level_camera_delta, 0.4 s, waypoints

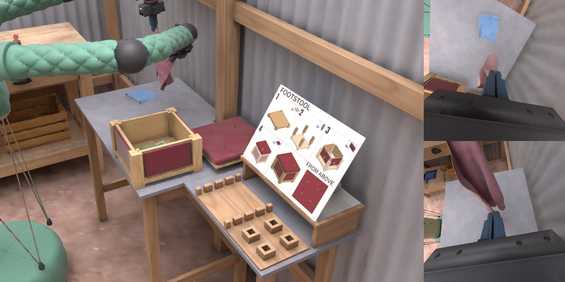R -174 826 2023, -36 76 54, 83 0 56, 2. L -261 721 2131, 6 100 4, 78 -7 62, 2. Base. Camera 1103, 0 53 85, 100 -1 0

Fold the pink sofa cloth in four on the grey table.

R517499476481498488499 L509527501499504502498 B500500500
